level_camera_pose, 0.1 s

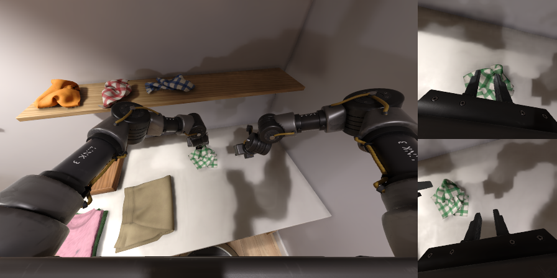R 162 582 441, -12 86 49, 97 0 23, 27. L -66 638 537, -8 85 53, 99 0 16, 30. Base. Head 0 48. Camera 1528, 0 74 67, 100 0 0
R541645360488586549597500523027 L483660384492585553599500516030 B500500500 E500500

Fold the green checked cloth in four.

R536649359489585551598500521024 L481659380491585553599500517030 E499500
